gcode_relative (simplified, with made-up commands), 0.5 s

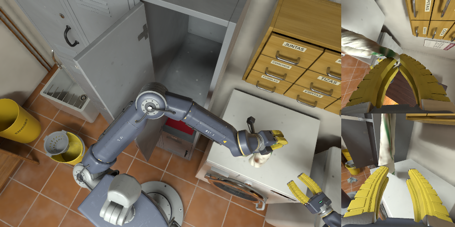R 591 -517 1113, 37 91 -18, 93 -38 0, 47. L 604 -326 1344, 66 -58 -47, 46 -19 87, 0. Camera 131 -128 2229, 31 25 -92, 60 -80 -1

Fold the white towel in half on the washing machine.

T1 G91 G1 X-5.8 Y1.0 Z-1.0 A1.1 B-0.1 C4.2 S44.4
T2 G91 G1 X-8.3 Y-14.9 Z0.8 A6.9 B-10.9 C-14.7 S0.2
